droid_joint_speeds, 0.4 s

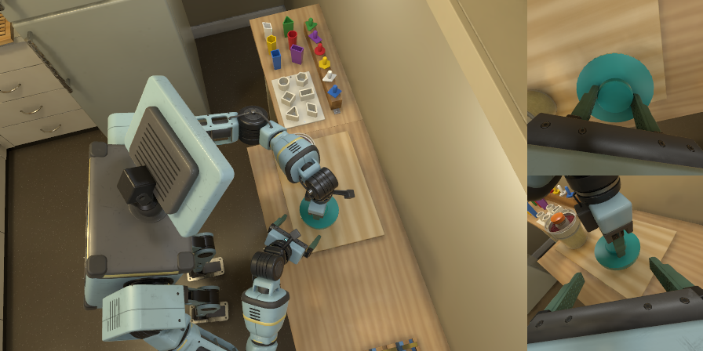R joints 70 34 -48 131 -136 73 25, 479 -41 159, 53 59 -60, 74 -67 -1, 110. L joints 101 11 -71 77 -108 102 37, 553 35 102, 0 0 -100, -43 -90 0, 55. Torso joints 416. Base. Camera 418 -425 1456, -2 41 -91, 99 -14 -8

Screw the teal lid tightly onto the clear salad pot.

[-0.04, -0.34, -0.19, -0.27, -0.22, -0.29, -0.14, 0.00, 0.36, 0.49, -0.21, 0.27, 0.44, -0.05, 0.63, 0.59, -0.001, 0.000, 0.000, 0.000]
